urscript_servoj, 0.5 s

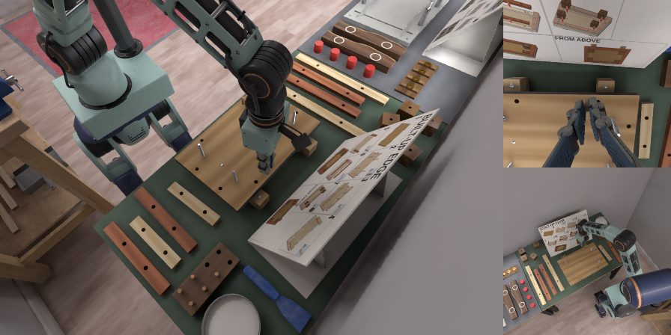R joints -17 30 4 97 -3 53 -1, 510 176 136, 0 0 -100, 40 -92 0, 9. Torso joints 388. Base. Camera 751 -44 706, -40 29 -87, 66 75 -5
servoj([-0.2974, 0.5244, 0.0742, 1.6886, -0.0497, 0.9269, -0.0159])
rq_move(239)
set_torso([0.388])
set_base([0.000, 0.000, 0.0000])

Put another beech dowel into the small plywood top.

servoj([-0.5081, 0.5976, 0.1035, 1.5610, -0.0638, 0.9822, 0.2208])
rq_move(255)
